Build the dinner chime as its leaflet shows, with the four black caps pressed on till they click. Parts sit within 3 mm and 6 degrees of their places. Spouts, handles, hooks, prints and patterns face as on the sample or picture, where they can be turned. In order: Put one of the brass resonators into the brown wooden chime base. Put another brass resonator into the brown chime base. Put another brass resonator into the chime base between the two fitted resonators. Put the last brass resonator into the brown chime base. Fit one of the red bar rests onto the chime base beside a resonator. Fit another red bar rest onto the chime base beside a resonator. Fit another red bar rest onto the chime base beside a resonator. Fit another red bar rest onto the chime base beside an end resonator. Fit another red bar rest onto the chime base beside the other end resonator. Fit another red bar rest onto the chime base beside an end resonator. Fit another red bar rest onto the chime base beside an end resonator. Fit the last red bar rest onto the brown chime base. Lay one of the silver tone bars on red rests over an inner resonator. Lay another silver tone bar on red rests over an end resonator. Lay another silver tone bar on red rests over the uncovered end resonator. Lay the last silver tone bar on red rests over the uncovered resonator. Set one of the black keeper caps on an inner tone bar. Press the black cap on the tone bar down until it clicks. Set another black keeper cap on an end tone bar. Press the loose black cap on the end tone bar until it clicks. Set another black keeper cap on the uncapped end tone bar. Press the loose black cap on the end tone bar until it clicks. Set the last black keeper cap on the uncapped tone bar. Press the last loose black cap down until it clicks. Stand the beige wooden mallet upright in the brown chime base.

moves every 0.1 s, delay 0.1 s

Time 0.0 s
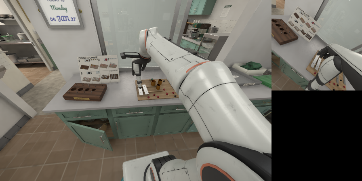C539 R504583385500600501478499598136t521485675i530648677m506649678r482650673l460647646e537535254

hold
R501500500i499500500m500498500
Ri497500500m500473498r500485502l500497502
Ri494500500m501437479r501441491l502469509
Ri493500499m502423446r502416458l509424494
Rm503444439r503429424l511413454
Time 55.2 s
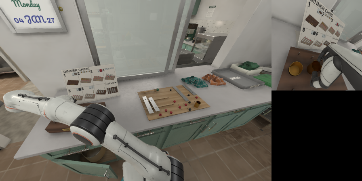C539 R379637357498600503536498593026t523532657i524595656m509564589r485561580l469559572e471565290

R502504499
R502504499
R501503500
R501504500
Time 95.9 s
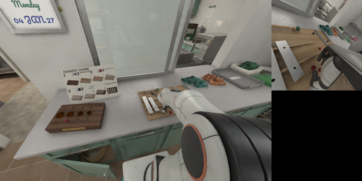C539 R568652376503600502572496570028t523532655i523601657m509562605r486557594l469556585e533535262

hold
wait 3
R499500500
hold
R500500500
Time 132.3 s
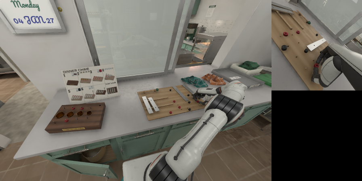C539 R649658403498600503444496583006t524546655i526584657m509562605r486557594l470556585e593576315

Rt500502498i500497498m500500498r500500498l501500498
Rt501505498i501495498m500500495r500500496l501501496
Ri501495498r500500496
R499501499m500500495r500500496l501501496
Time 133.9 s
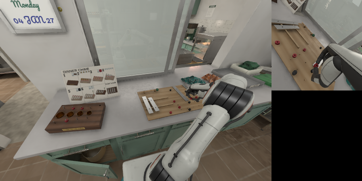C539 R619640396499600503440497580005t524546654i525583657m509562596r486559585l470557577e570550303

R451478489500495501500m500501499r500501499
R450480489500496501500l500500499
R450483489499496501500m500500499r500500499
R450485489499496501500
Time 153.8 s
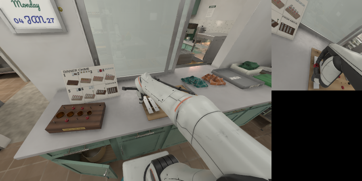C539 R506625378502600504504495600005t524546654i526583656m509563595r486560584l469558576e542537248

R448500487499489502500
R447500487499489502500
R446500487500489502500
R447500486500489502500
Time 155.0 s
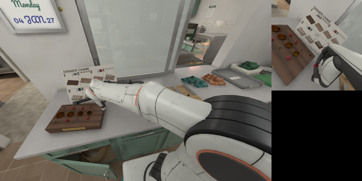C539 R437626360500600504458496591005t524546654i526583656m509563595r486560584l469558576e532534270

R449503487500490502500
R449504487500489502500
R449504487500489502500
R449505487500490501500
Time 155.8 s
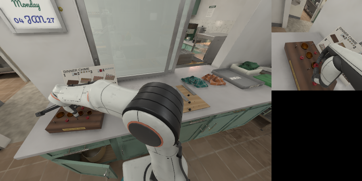C539 R392631348499600503432497574005t524546654i526583656m509563595r486560584l469558576e506540282

R449506487500492502500
R450507487500495502500
R453509487
R462511490500499502500
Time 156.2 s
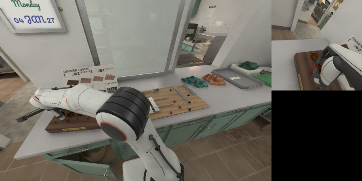C539 R370634342499600503425497567005t524546654i526583656m509563595r486560584l469558576e490548286

R474511493
R487508497
R496505499
R500502500t501503499
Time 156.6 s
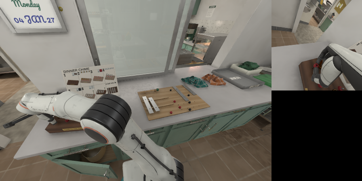C539 R360638340498600503425497566005t524546654i526583656m509563595r486560584l469558576e485552286

Ri500498499r500499501
Rm500499501l501499501
hold
Rm500500502r500500501
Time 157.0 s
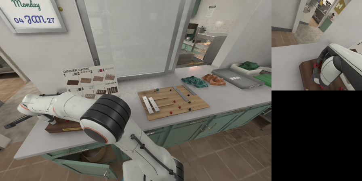C539 R360639340497600503425496566005t524546654i525583656m509562595r486559585l470557577e484552287

hold
R502499500
R503499500
hold
hold
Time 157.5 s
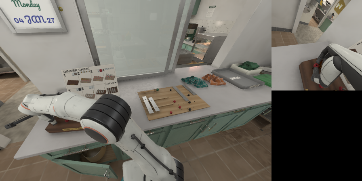C539 R360639340497600503425496566005t524546654i525583656m509563596r486559585l470557577e485551287

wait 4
R502499499
R503500499
R503501500501500501500
R502502501
R501503501
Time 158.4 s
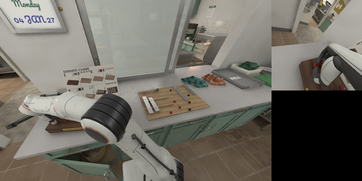C539 R361640340497600503425495566005t524546654i525583656m509563596r486559585l470557577e485551286

R501504500
R501504499
R501504499
R502504499
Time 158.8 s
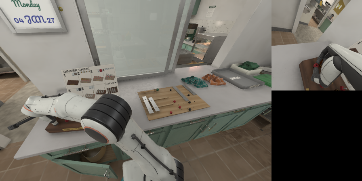C539 R361642340497600504425495566005t524546654i525583656m509563596r486559585l470557577e485551287

R502504500
R501503500
R501504500
R501504499
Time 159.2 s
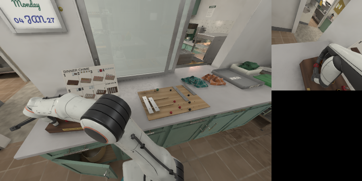C539 R361644340497600504425495566005t524546654i525583656m509563596r486559585l470557577e484552287

R501503499
R501502499
hold
hold
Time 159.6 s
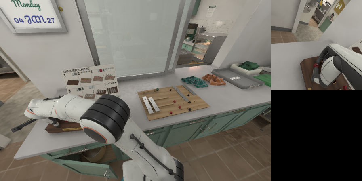C539 R361646340497600504425495566005t524546654i525583656m509563596r486559585l470557577e484552287

hold
Rt500501500i500498500
R501498500t499500500i500499500
R501497500t500499500i500501500
R501496500t500498500i500502500
R501492499t501498500i500503500
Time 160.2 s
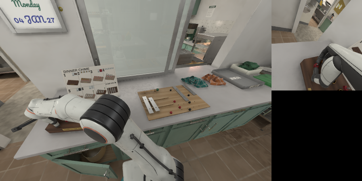C539 R361645340497600504425495566007t524545655i525584657m509563597r486559585l470557577e484552287

R503487500t500497500i499503500
R512482502t500492500i499509499m500500503r500500503l500500502
R523479506t498487502i498514499r500498504l501498504
R536481509t499490501m500500503r500499506l501498504
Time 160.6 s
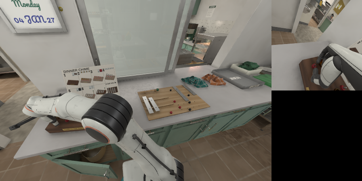C539 R364639341496600504425495566016t524539655i525591656m509563598r486559587l469557579e490548286

R546485512499499500500t499495500i499507500m499499506r500498504l501499504
R552488513499498499500r499500503
R553488514500498499500t500500499r499500502l500500502
R551489513
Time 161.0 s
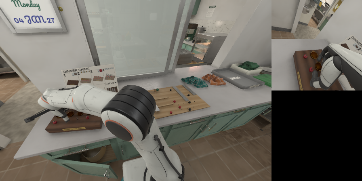C539 R384633346496600503424495565028t523532655i523601656m508562604r486557592l470555583e506540283

R552490514499498499500m500500501r500500501l500500501
R552491514
R552491514500498499500r500500501
R552492513500498499500
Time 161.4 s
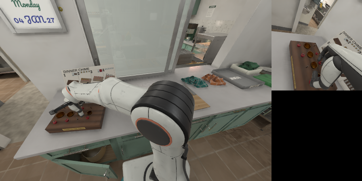C539 R406629352496600503422494563028t523532655i523601656m508562605r486557593l470555584e521536278

R552493514
R553495514499498499500
R552496514
R553496514500498499500
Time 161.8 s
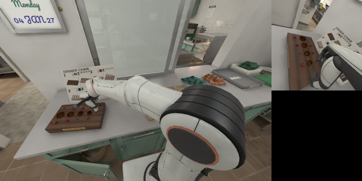C539 R428627359495600503420494560028t523532655i523601656m508562606r486557594l470555584e532534271

R552497514500498498500
R552499514499498498500
R552500514499498499500
R554500515500498499500
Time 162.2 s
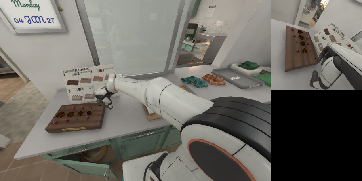C539 R451626365496600503419495558028t523532655i523601656m508562606r486557594l470555584e537534264

R553499515
R551500514499498499500
R551499514
R554500515500498498500
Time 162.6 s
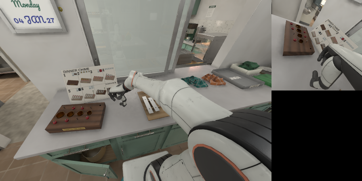C539 R473626371495600503417494555028t523532655i523601656m508562606r486557594l470555584e536535261

R554500515500498498500
R552500514499498499500
R552499514499498499500
R552500514
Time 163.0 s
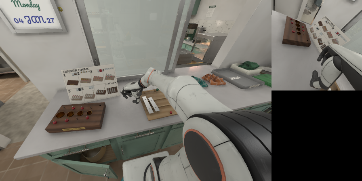C539 R496626377495600503415494553028t523532655i523601656m508562606r486557594l470555584e534534265

R553501515499498498500
R552502515
R553503515499498499500
R553505514500498499500
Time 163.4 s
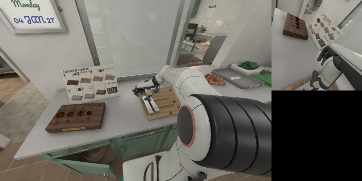C539 R519627384496600503414495551028t523532655i523601656m508562606r486557594l470555584e535534275

R552507514500498499500
R551509514499498499500
R551511514499498499500
R551513513
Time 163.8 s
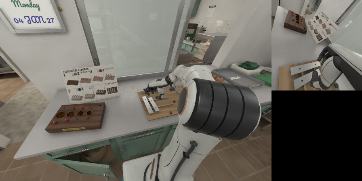C539 R541630390495600502412495548028t523532655i523601656m508562606r486557594l470555584e541537288

R550514513500498498500
R548515513
R549517513500498499500
R549518512500498499500
